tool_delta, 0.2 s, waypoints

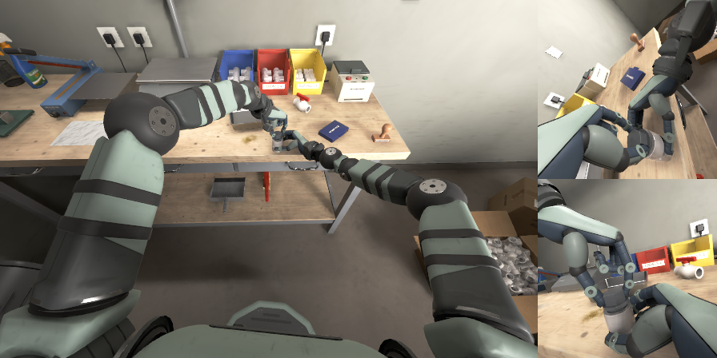R 31 497 543, -92 38 11, 4 -18 98, 32, tips 13 15 104, 18 61 105, 3 60 105, -10 57 102. L 27 453 545, 0 100 5, -78 3 -62, 10, tips 18 -24 105, 18 -55 105, 5 -38 53, -8 -36 47. Camera 1426, 0 79 61, 100 0 0

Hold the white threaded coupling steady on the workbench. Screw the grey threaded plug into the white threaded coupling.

R500500500499500500486t501525493i499486496m500492498r500497499 L501500500500501500490t501477491i498522490m500500500r500501501
